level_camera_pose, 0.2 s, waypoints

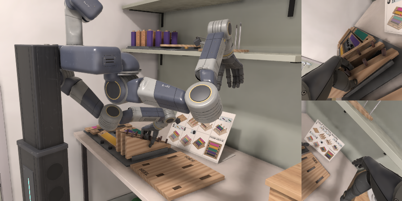R 296 151 980, 0 100 0, 66 0 75, 96, tips 15 -12 123, 21 106 124, 4 106 125, -13 107 122, -28 104 102. L -2 525 1298, -22 98 -2, 55 10 -83, 16, tips 15 -31 125, 24 -61 126, 6 -62 126, -10 -40 66, -22 -39 59. Base. Camera 604, 0 21 98, 100 -2 0
R574538495500600500566500575096t500500500i500500500m500500500r500500500l500500500 L499631575478598498555510417016t500500500i500500500m500500500r500500500l500500500 B500500500

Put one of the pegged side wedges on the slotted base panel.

L499626575485598488557499418001t502474490i498513494m499513494r500500495l501499497
